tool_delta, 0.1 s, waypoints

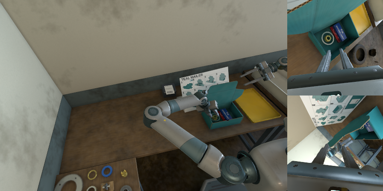R 622 796 866, -93 34 -16, 35 61 -71, 53. L 406 971 710, 53 84 9, 83 -50 -24, 35. Base. Camera 1101, -8 71 70, 99 11 0

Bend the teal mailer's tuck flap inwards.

R500500501499501499500 L500500500 B500499500
